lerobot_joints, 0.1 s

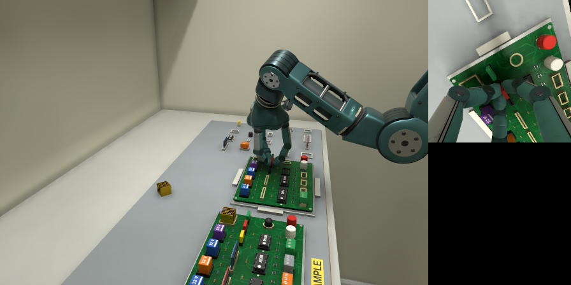R joints 21 19 103 -32 -99 -141, 431 -200 40, -11 2 -99, -28 96 5, 0, tips 0 -5 148, 10 6 152, -6 3 148. Torso joints 672. Base. Camera 560 524 388, 1 -92 -38, -100 -1 0
{"j1.pos": 21.2, "j2.pos": 18.6, "j3.pos": 102.9, "j4.pos": -31.8, "j5.pos": -98.8, "j6.pos": -141.3, "grip.pos": 0, "thumb_x.pos": 0.0, "thumb_y.pos": -4.7, "thumb_z.pos": 148.0, "index_x.pos": 10.2, "index_y.pos": 5.9, "index_z.pos": 151.9, "middle_x.pos": -5.5, "middle_y.pos": 3.2, "middle_z.pos": 148.3, "t1.pos": 672.4, "forward.pos": 0.0, "left.pos": 0.0, "turn_left.pos": 0.0}

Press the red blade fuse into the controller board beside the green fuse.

{"j1.pos": 21.3, "j2.pos": 18.5, "j3.pos": 102.4, "j4.pos": -31.5, "j5.pos": -99.1, "j6.pos": -141.4, "grip.pos": 24, "thumb_x.pos": 0.0, "thumb_y.pos": 19.2, "thumb_z.pos": 130.2, "index_x.pos": -27.8, "index_y.pos": -16.1, "index_z.pos": 116.3, "middle_x.pos": 25.0, "middle_y.pos": -13.9, "middle_z.pos": 119.1, "t1.pos": 671.3, "forward.pos": 0.0, "left.pos": 0.0, "turn_left.pos": 0.0}
